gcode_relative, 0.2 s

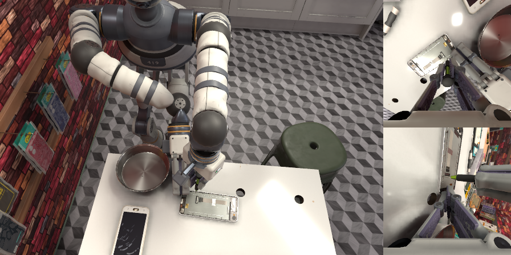R 579 156 23, 82 11 -55, 55 8 83, 0. L 583 202 89, 0 -5 -100, -61 -79 4, 10. Camera 891 196 745, -59 -3 -81, -8 100 2

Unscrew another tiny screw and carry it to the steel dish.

T1 G91 G1 X0.0 Y0.1 Z0.0
T2 G91 G1 X0.4 Y0.0 Z0.0 A0.1 B0.0 C2.4 S0.3
